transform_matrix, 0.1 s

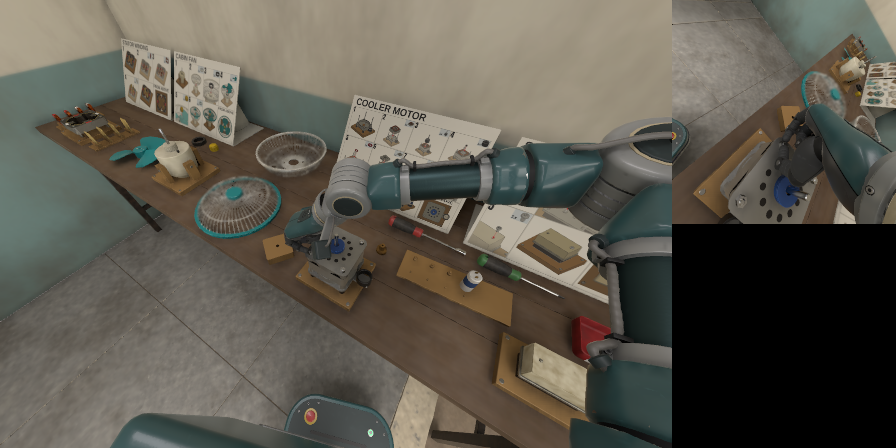R 405 130 114, 4 -12 -99, 9 99 -11, 0, tips 17 36 106, 18 57 108, 7 45 62, -10 43 56, -22 41 51. Base. Camera 130 15 558, 63 13 -76, 20 -98 0
matrix: -0.995 0.091 0.044 0.405 0.085 0.989 -0.118 0.130 -0.054 -0.114 -0.992 0.114; gripper: 0.000; thumb: 0.017 0.036 0.106; index: 0.018 0.057 0.108; middle: 0.007 0.045 0.062; ring: -0.010 0.043 0.056; little: -0.022 0.041 0.051
base: 0.000 0.000 0.000

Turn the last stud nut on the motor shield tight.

matrix: -0.906 0.420 0.044 0.402 0.412 0.903 -0.124 0.128 -0.092 -0.094 -0.991 0.113; gripper: 0.001; thumb: 0.020 0.048 0.099; index: 0.022 0.044 0.100; middle: 0.007 0.044 0.063; little: -0.021 0.041 0.051
